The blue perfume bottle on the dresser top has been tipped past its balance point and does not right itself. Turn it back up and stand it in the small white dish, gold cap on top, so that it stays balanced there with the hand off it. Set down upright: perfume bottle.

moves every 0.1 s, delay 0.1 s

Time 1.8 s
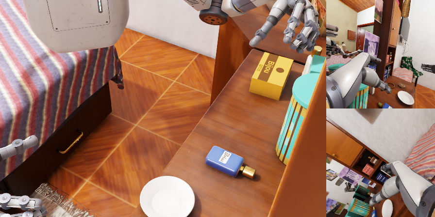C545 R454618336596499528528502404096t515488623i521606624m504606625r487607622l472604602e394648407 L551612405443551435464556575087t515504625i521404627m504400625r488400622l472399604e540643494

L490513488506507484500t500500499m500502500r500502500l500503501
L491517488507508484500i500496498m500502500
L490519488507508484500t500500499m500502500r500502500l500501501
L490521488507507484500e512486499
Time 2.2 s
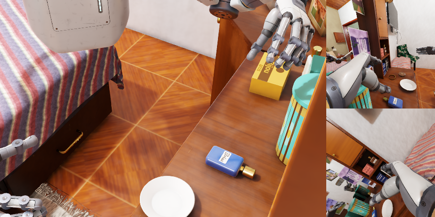C545 R454618336596499528528502404096t515488623i521606624m504606625r487607622l472604602e394648407 L547619400451570448487553584085t515503624i521405627m504402625r488402622l472402605e546638492

L490521488506507484500t500499500m500502500r500502500l500501501
L490521488506507485500t500495501i500494498
L489520488507507484500t500489501i500496499m500503500r500502500l500502501
L489520488507507484500t500499500i500496498m500502500
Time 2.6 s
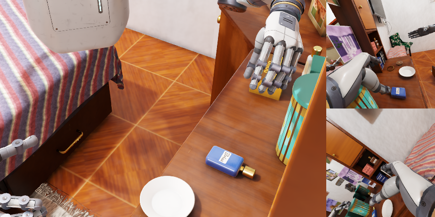C545 R454618336596499528528502404096t515488623i521606624m504606625r487607622l472604602e394648407 L543628395464584460508545589081t515500625i520404627m504404625r488404621l472403606e551631491

L489520488506507484500t500502499i501498498r500502500
L489521487506508484500t500502500i501496499
L489522488507508484500t500494500i500497499m500502500l500501500
L490524488507507484500t500501500i500502499m500501500
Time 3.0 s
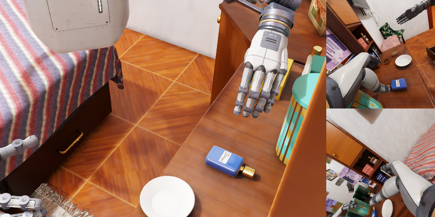C545 R454618336596499528528502404096t515488623i521606624m504606625r487607622l472604602e394648407 L539638390483595473529531591080t515499624i521400626m504406625r488406621l472404607e557621486

L492525489506507485500t500502500i500503500e509481483
L493527490506507485500i500503499e503499478
L493527490506507485500i500501500e499512476
L493524491505506487500i500503500
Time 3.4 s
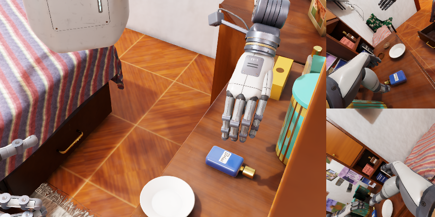C545 R454618336596499528528502404096t515488623i521606624m504606625r487607622l472604602e394648407 L537649386503599484543513589079t515499625i521404625m504407625r488406621l472405607e559619478

L494519492504505489500
L496514495503504492500
L498509497502502495500
L499504498501501498500
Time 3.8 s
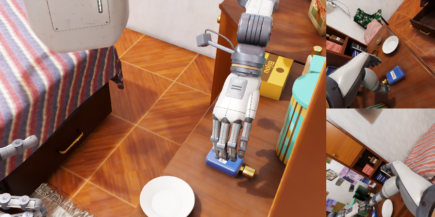C545 R454618336596499528528502404096t515488623i521606624m504606625r487607622l472604602e394648407 L535657384517598489551501586078t515500625i521406626m504407625r488406621l472405607e558623471

L499502499
hold
hold
L500500500
L501503500
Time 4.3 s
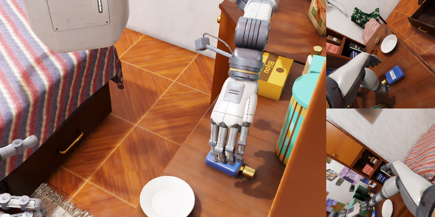C545 R454618336596499528528502404096t515488623i521606624m504606625r487607622l472604602e394648407 L535658383518598489551500586078t515500625i521406626m504407625r488406621l472405607e557624471

L502507500
L503512499
L504517499
L504521498
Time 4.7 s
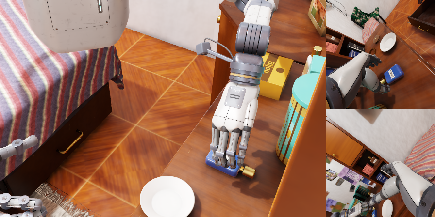C545 R454618336596499528528502404096t515488623i521606624m504606625r487607622l472604602e394648407 L536662383518598489551500586078t515500625i521406626m504407625r488406621l472405607e557625472

L503522498
L502520499
L502515500
L501510499
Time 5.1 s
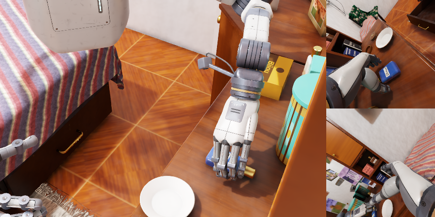C545 R454618336596499528528502404096t515488623i521606624m504606625r487607622l472604602e394648407 L537671383518598489551500586078t515500625i521406626m504407625r488406621l472405607e556628472

L501506499
hold
hold
hold
Lt500489500i500511500m500512500r500512500l501519502
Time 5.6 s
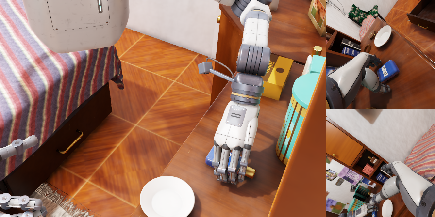C545 R454618336596499528528502404096t515488623i521606624m504606625r487607622l472604602e394648407 L537672382518598489551500586078t515500625i521406626m504407625r488406621l472405607e555628472

hold
Lt500490500i500510500m500512500r500512500l500516501
Lt500491500i500511500m500512500r500512500l500506500
Lt500490500i500511500m500511500r500512500l500504500
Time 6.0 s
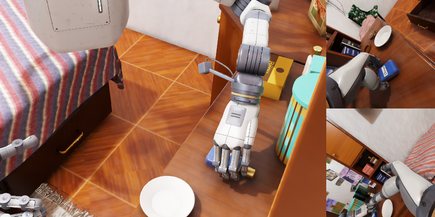C545 R454618336596499528528502404096t515488623i521606624m504606625r487607622l472604602e394648407 L537672382518598489551500586052t515487625i521420626m504422625r488421622l472425609e555628472

Lt500491500i500511500m500505500r500505500
Lt500502500m500499500r500504500
Lt500493499i500504499m500503499r500504500l500502500
Lt501483497i500507498m500506499
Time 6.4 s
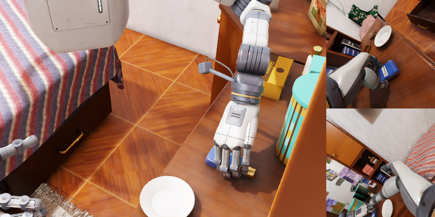C545 R454618336596499528528502404096t515488623i521606624m504606625r487607622l472604602e394648407 L537672382518598489551500586043t515485625i521427626m504426625r488429622l473428609e555628472

Lt502475494i500510497m500507498
hold
Lt501476494i499514497m500509498r500504500l500503500
L500498500t501477495
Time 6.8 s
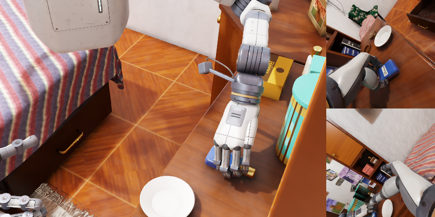C545 R454618336596499528528502404096t515488623i521606624m504606625r487607622l472604602e394648407 L537672382518598489551500586040t516482624i521426625m504426625r488431622l472430609e555628472

L500496500
L499491500499501498500r500501500
L497485499497501496500
L495482498495501494500t500478495
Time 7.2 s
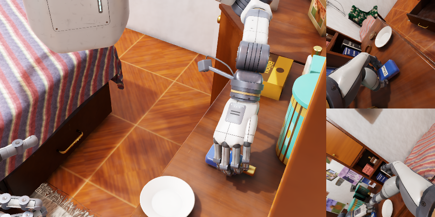C545 R454618336596499528528502404096t515488623i521606624m504606625r487607622l472604602e394648407 L537669382520597487552500585040t516482624i521426625m504427626r487433622l472432609e556627473

L492482497493501492500
L489484496492502489500
L487487495490502487500
L485489494489503486500
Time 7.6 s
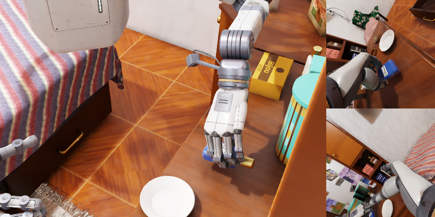C545 R454618336596499528528502404096t515488623i521606624m504606625r487607622l472604602e394648407 L533662380535590475554502584040t516482624i521427625m504427626r487433622l472432609e556627472

L485490494488503485500t500479496i500513498
L485491493488503485500
L485491493489503485500
L485492493488503485500t500480496
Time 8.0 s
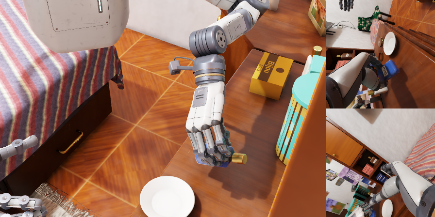C545 R454618336596499528528502404096t515488623i521606624m504606625r487607622l472604602e394648407 L527657376552575458559504581040t515483624i521427626m504427626r487433622l472432609e553633471

L485493492488502485500
L483496492489502485500t500481496i499511497m500508498
L482497490488503485500
L482499490488503485500t499482497
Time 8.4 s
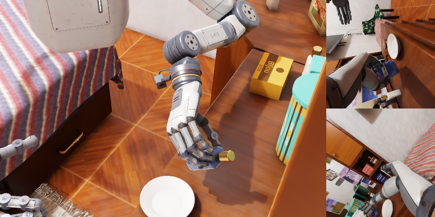C545 R454618336596499528528502404096t515488623i521606624m504606625r487607622l472604602e394648407 L520654372564553445563504578041t515483624i521427626m504427626r487433622l472432609e546642468

L482500490488503485500t499481496i500511498
L482500490488503485500t500479496
L482501489488502485500
L482501489488502485500
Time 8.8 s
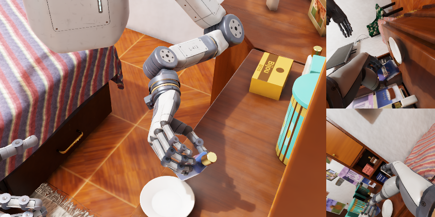C545 R454618336596499528528502404096t515488623i521606624m504606625r487607622l472604602e394648407 L513654367571527435567503574041t515483624i521427626m504427626r487433622l472432609e538650467

L482501489488503485500
L484503490488503484500
L485505490488502484500t500481496
L487507492489502486500
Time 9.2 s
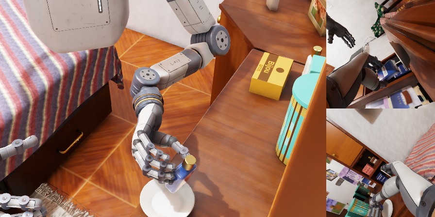C545 R454618336596499528528502404096t515488623i521606624m504606625r487607622l472604602e394648407 L505654363571499430570500571041t515483624i521427626m504427626r487433622l472432609e530655466

L489509493491503488500
L493508495493502490500
L496505497495501493500
L497503499497501497500
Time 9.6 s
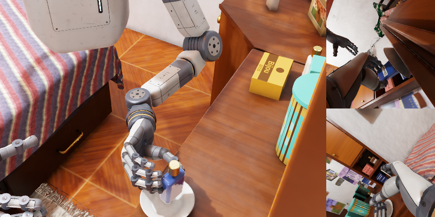C545 R454618336596499528528502404096t515488623i521606624m504606625r487607622l472604602e394648407 L501657360568481429572497570041t515483624i521427626m504427626r487433622l472432609e526657465

hold
hold
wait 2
L501499500
L502499500
